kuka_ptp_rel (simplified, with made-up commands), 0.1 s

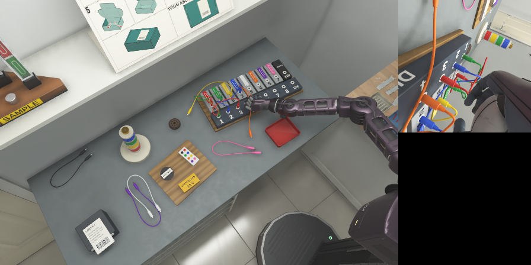R joints 67 43 -91 70 -19 -14 24, 702 -244 108, 84 -40 -37, 41 91 -5, 12, tips 14 22 91, 14 57 91, 5 37 62, -8 34 56, -18 33 50. Torso joints 790. Base. Camera 416 439 1261, 28 -32 -91, -77 -64 -2

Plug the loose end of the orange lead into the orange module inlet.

PTP_REL {A1 2.75, A2 0.60, A3 -2.54, A4 1.64, A5 2.78, A6 -0.77, A7 -0.81}
GRIP(12.1)
